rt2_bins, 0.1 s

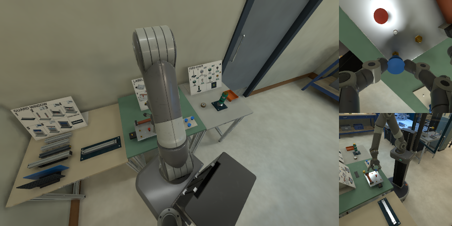R 367 -155 101, -1 0 -100, 44 -90 0, 23, tips 0 -24 175, 30 95 177, 0 22 177, -30 95 177. Base. Head -45 53. Camera -8 104 885, 42 -43 -80, -71 -70 0

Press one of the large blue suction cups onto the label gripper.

0 128 128 128 128 128 128 240 128 128 128 128 128 128 128 128 128 128 128 128 128 128 128 128 128
